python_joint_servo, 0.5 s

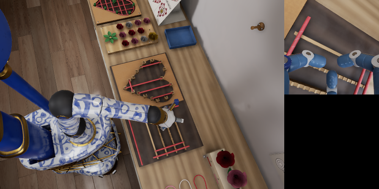R joints 3 2 -14 116 14 32 63, 531 -107 88, 53 -3 -85, -1 -100 3, 21, tips 0 -18 132, 16 9 133, -16 10 132. Torso joints 286. Base. Camera 258 -270 1092, 15 31 -94, 95 -29 6
arm.servo_j([0.049, 0.042, -0.244, 2.017, 0.252, 0.553, 1.098])
arm.gripper.move(0.021)
arm.move_thumb(0.000, -0.018, 0.132)
arm.move_index(0.016, 0.009, 0.133)
arm.move_middle(-0.016, 0.010, 0.132)
torso.move(0.286)
base.move(0.000, 0.000, 0.000)

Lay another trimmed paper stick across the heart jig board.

arm.servo_j([0.460, 0.664, -0.229, 1.067, 0.355, 1.548, 0.888])
